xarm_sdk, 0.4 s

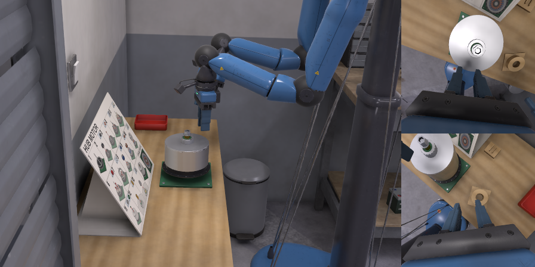R 465 -105 182, 27 32 -91, 77 -64 0, 34. L 466 101 187, 1 0 -100, 21 -98 0, 28. Base. Camera 523 1634 838, -3 -91 -41, -100 2 3
right.set_servo_cartesian([465.1, -105.0, 181.8, 179.9, -25.0, 50.1])
right.set_gripper_position(305)
left.set_servo_cartesian([466.0, 100.7, 186.6, 180.0, -0.3, 12.0])
left.set_gripper_position(256)
base.move(0.0, 0.0, 0.0)

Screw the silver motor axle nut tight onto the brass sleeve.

right.set_servo_cartesian([464.5, -104.8, 182.3, 179.8, -25.0, 50.2])
left.set_servo_cartesian([395.7, 109.9, 181.9, 180.1, 0.0, 12.1])
base.move(0.1, 0.0, 0.0)
